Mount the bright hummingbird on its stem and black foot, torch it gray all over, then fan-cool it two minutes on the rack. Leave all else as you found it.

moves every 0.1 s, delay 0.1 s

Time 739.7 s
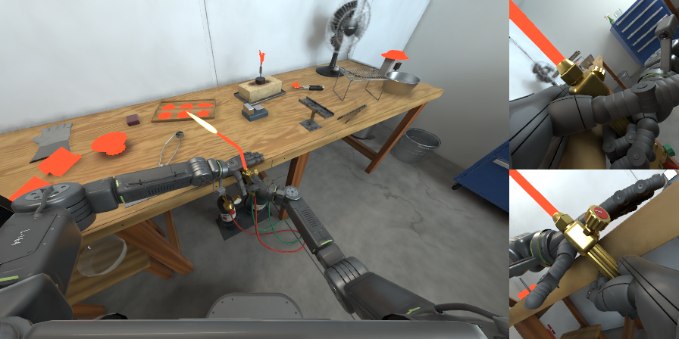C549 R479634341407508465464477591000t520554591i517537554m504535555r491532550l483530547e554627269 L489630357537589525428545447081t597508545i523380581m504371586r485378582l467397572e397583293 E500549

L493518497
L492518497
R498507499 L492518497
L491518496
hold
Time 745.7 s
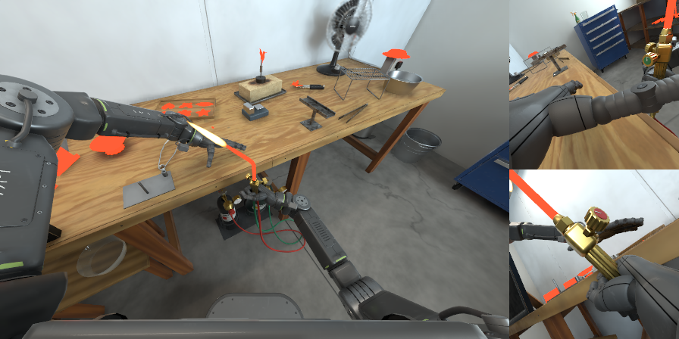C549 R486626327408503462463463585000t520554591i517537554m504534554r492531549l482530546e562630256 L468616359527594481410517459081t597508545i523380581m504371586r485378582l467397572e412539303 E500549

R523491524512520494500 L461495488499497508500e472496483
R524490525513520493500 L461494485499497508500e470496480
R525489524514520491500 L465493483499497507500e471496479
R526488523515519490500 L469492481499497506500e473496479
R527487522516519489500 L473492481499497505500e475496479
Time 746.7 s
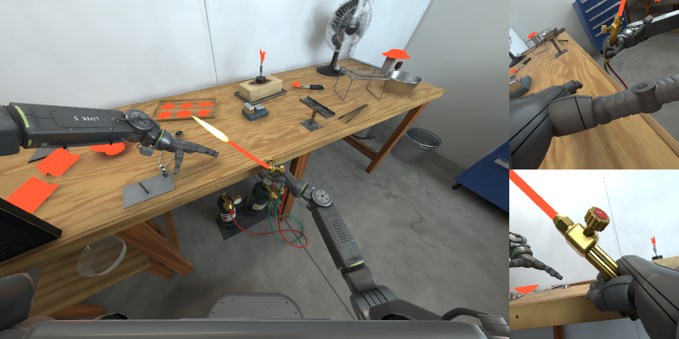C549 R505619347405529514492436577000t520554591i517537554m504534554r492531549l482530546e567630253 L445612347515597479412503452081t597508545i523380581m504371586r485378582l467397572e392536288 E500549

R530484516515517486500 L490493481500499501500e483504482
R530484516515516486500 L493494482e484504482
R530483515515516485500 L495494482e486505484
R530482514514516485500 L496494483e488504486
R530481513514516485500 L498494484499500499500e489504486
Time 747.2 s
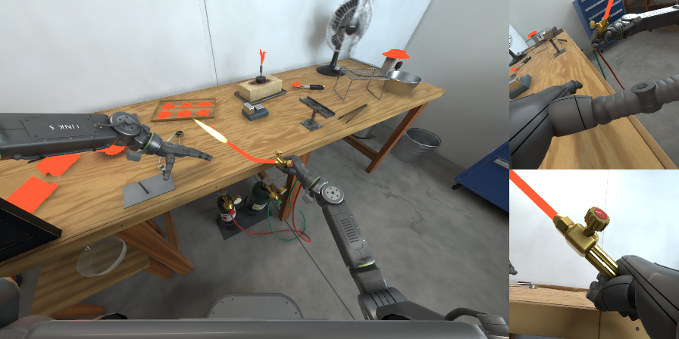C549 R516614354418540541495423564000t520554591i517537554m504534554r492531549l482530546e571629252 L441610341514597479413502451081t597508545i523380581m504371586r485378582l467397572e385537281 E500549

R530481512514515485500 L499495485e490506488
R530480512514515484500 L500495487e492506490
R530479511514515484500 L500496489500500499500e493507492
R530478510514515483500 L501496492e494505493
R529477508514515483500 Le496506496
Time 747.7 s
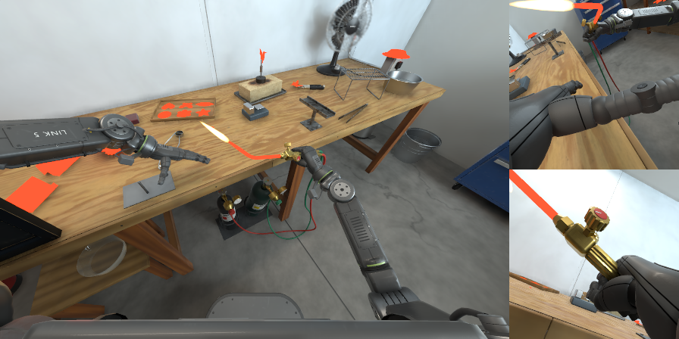C549 R529606361439545566489413549000t520554591i517537554m504534554r492531549l482530546e577626252 L441608336515597479413503451081t597508545i523380581m504371586r485378582l467397572e380539275 E500549

R528476508513514483500e511494503 L503497496
R526475507513513482500 L505498497500500499500e498506499
R523473507513512482500 L507496496500501498500e498505499
R520472506513512481500 L509495496e498508500
R516470506513511481500 L511494495501502497500
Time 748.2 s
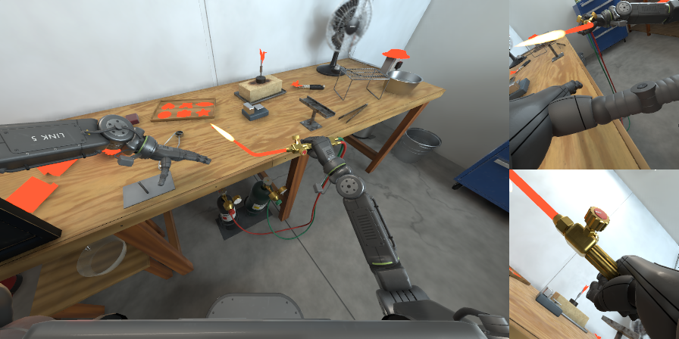C549 R538598364460543581477410537000t520554591i517537554m504534554r492531549l482530546e580625253 L442607335516596479413504452081t597508545i523380581m504371586r485378582l467397572e379541274 E500549

R514469506513510480500 L513493494501502497500
R510468506513509479500 L515492493501502496500e499508501
R507467506513508479500 L518490492501502496500e498509500
R503465505513507479500 L519489491501503495500
R499465505512506479500 L521487490501503495500
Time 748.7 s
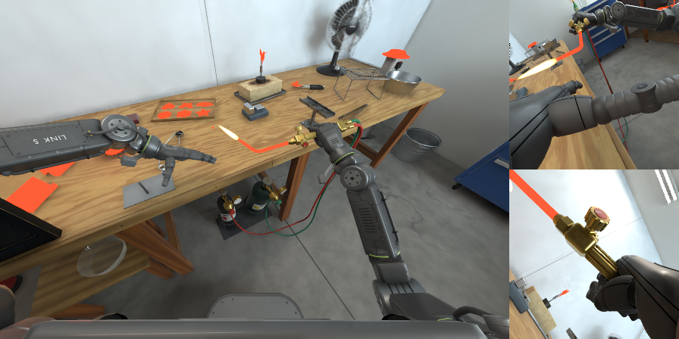C549 R544587367482535592457413525000t520554591i517537554m504534554r492531549l482530546e579624257 L448604333520596479412508454081t597508545i523380581m504371586r485378582l467397572e379543274 E500549

R492465505512504478500 L524484488501504494500
R486467505511501478500 L526482487501504493500
R482472505509499481500 L526482487501504493500
R481479503506497484500 L522484488501504494500
R486487502 L515489491
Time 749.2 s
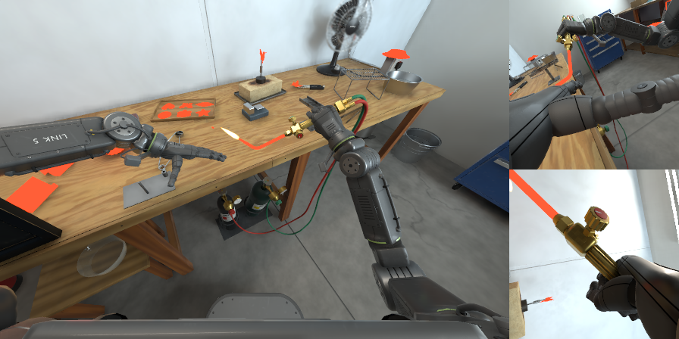C549 R539574370493524597434426513000t520554591i517537554m504534554r492531549l482530546e581620267 L458598328527594480410516459081t597508545i523380581m504371586r485378582l467397572e379544274 E500549

R492492500
hold
hold
hold
hold
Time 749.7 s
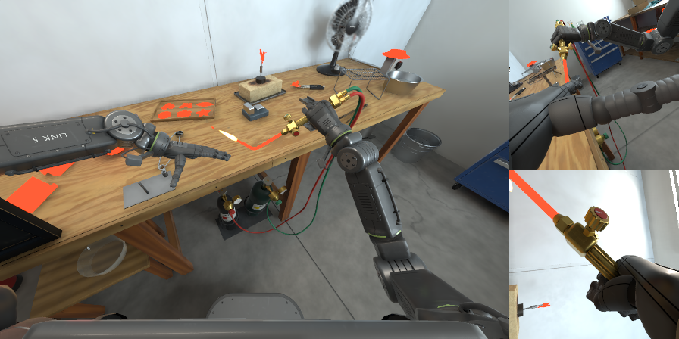C549 R537572371493522597430429511000t520554591i517537554m504534554r492531549l482530546e582618269 L460596327528594479410518460081t597508545i523380581m504371586r485378582l467397572e379544274 E500549

Lr500498498
R500499499499500500500 Lt496503510i498504505m500506506r500499499
Lt478508532i495512512m499538520r501520515l500507506
Lt453509547i492524519m500577507r503563518l505534516
Lt429503542i492524516m501580473r506583487l513562501
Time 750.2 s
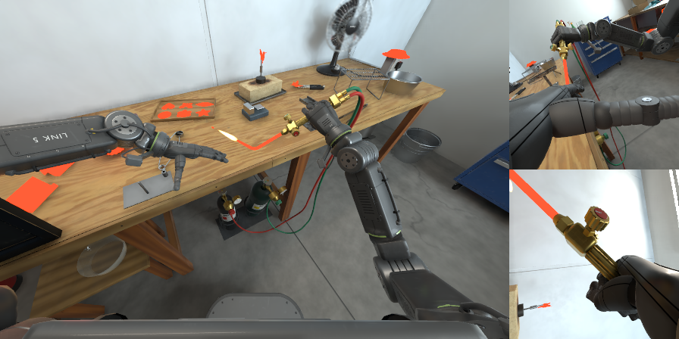C549 R537572371493523597430429511000t520554591i517537554m504534554r492531549l482530546e582618269 L460597327528594479410518460081t575516578i518392593m503414605r486404599l468409581e379544274 E500549

R500498498499500500500 Lt439495525i495516509m502549458r505561460l514558475
Li498510504r504525459l513532466
Lt487496502i500505502m501502489r501504480
Lt495499500l501501492
hold
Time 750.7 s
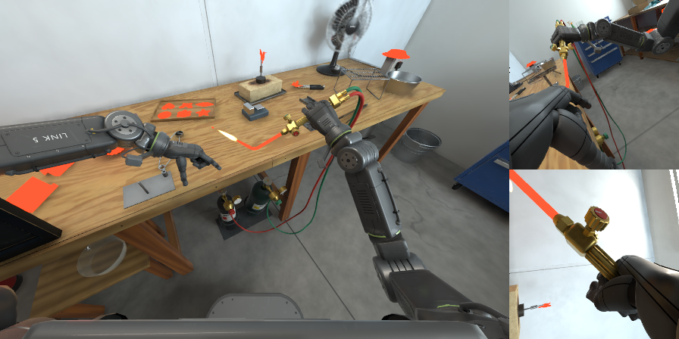C549 R537572371493523597430429512000t520554591i517537554m504534554r492531549l482530546e582618269 L460597327528594479410518460061t514511603i513410603m505463563r492466556l482467553e379544274 E500549

Lm500500499r500500499
L501499498501500500500l500500498
L501499498502502499500
L502499499505504499500
L504498500509508498500l500500499
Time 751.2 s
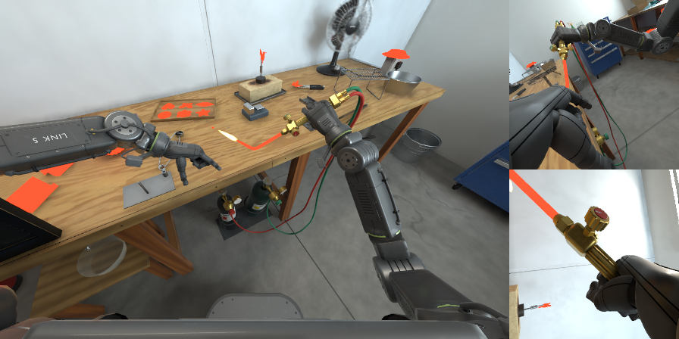C549 R537572371493523597430429512000t520554591i517537554m504534554r492531549l482530546e582618269 L460597327528594481410519462061t513511603i513411604m505463562r492466555l482467551e379544274 E500549

L506498501513511498500e503501505
L509497502518515497500e504499506
L511497502522518497500e504498506
L513496503526521496500e504501507
L515494504530523495500e505501508
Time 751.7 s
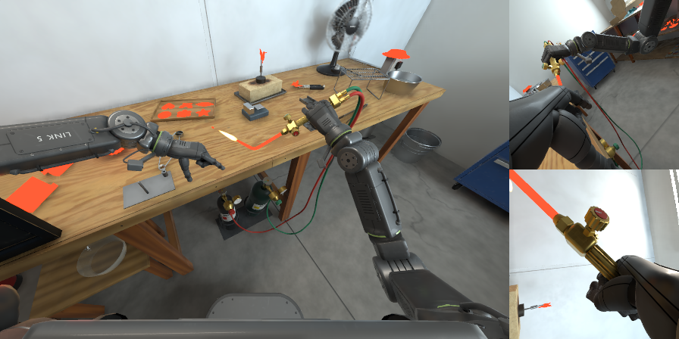C549 R537572371493523597430429512000t520554591i517537554m504534554r492531549l482530546e581618269 L463596329529596495406528482061t513511603i513411604m505463562r492466555l482467550e379544275 E500549

L517493506535525494500e505502508
L519492507539527493500e505504509
L521491508543528492500e506504510
L522489510546528492500e506504510
L524487510549528492500e507504511
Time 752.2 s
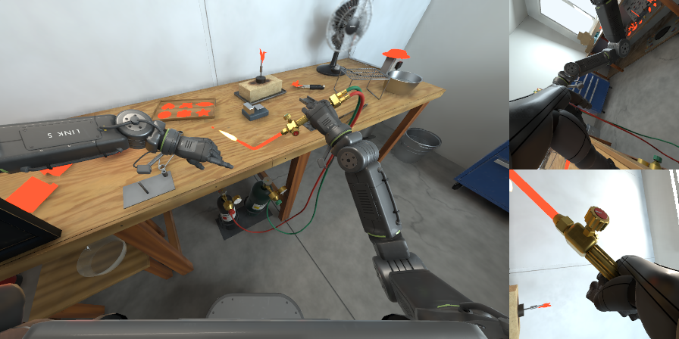C549 R537572370493523597430429512000t520554591i517537554m504534554r492531549l482530546e581618269 L470593332540587528410532529061t513511603i513411604m505463562r492466555l482467550e381545278 E500549

L526484511552527491500e507505511
L527482510554526491500e507506511
L527480510556525490500e507507511
L527479509558523491500e508505511
L527477508559521491500e509507512
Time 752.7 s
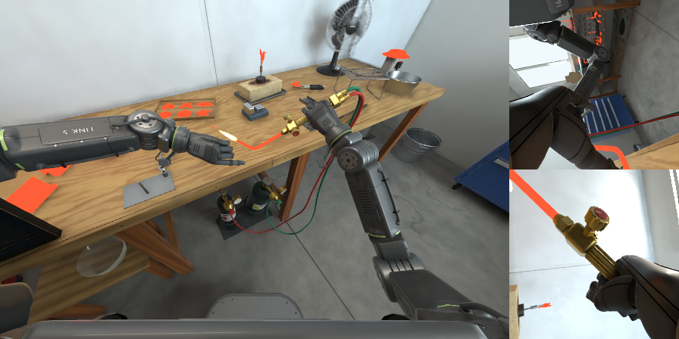C549 R537572370493523597430429512000t520554591i517537554m504534554r492531549l482530546e581618269 L480586338564550558431505572061t513511603i513411604m505463562r492466555l482467550e384546282 E500549

L526476506559519491500e507507510
L525475504559517491500e507508510
L523475503558515491500e506508509
L521476501556513492500e508508510
L520477500554511493500e507506509
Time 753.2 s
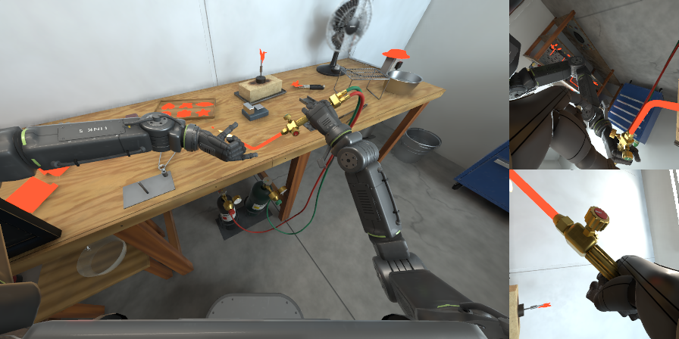C549 R537572370493523597430429512000t520554591i517537554m504534554r492531549l482530546e581618269 L491575341582495558447454571061t513511603i513411604m505463562r492466555l482467550e386548286 E500549

L518478498551509494500e506507508
L516479497548507494500e508507509
L514481496545505495500e506508507
L512484496541504495500e505506506
L510486496537503496500e504507505
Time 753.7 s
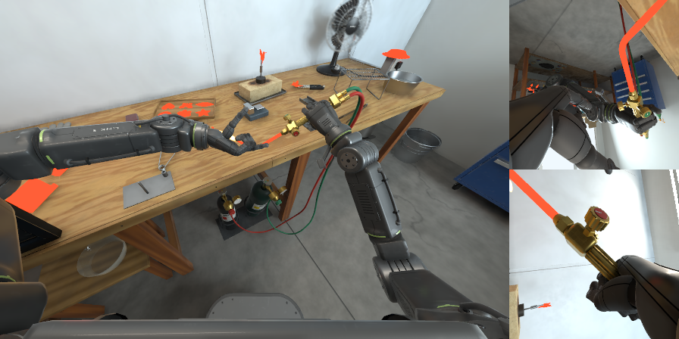C549 R537572370493523597430429512000t520554591i517537554m504534554r492531549l482530546e581618269 L497566340585458532448422535061t513511603i513411604m505463562r492466555l482467550e389551289 E500549

L509489496532502497500e504507505
Re499500501 L507491495528502497500e504505505
L506492496522501498500e504503504
L504495496517501498500e503503503
L503496497512500499500
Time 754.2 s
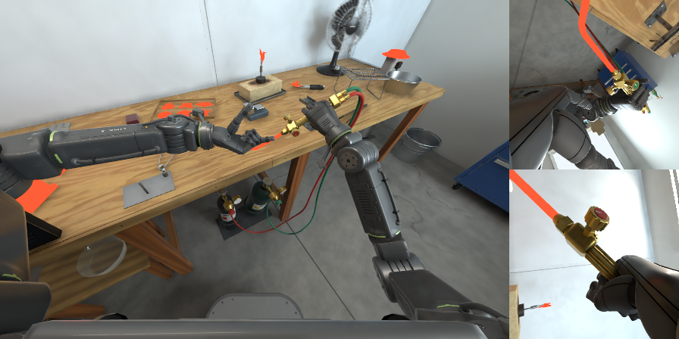C549 R537572370493523597430429512000t520554591i517537554m504534554r492531549l482530546e581618269 L500562338584446511446416504061t513511603i513411604m505463562r492466555l482467550e390553291 E500549

hold
hold
hold
hold
hold
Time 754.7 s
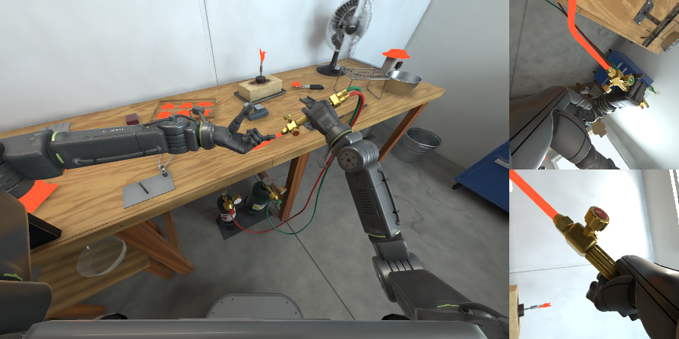C549 R537572370493523597430429512000t520554591i517537554m504534554r492531549l482530546e581618269 L501561337583445506445417498061t513511603i513411604m505463562r492466555l482467550e391553291 E500549

hold
hold
hold
hold
hold
